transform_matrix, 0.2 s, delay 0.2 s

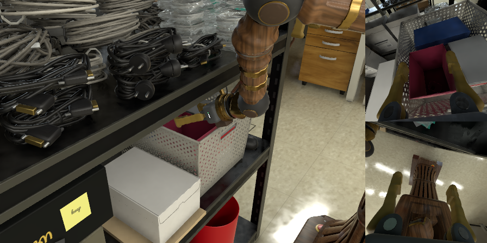R 359 61 453, 0 0 -100, 0 -100 0, 100. L 560 281 230, 88 -2 -47, -3 -100 0, 86. Camera 89 895 662, 55 -67 -51, -78 -63 -1
right matrix: 1.000 0.000 -0.002 0.359 0.000 -1.000 -0.002 0.061 -0.002 0.002 -1.000 0.453; gripper: 0.100
left matrix: 0.471 -0.026 0.882 0.560 -0.009 -1.000 -0.024 0.281 0.882 0.003 -0.471 0.230; gripper: 0.086

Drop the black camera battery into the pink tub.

right matrix: 1.000 0.000 -0.001 0.359 0.000 -1.000 -0.001 0.061 -0.001 0.001 -1.000 0.453
left matrix: 0.437 -0.016 0.899 0.533 -0.004 -1.000 -0.016 0.278 0.899 0.003 -0.437 0.237; gripper: 0.093
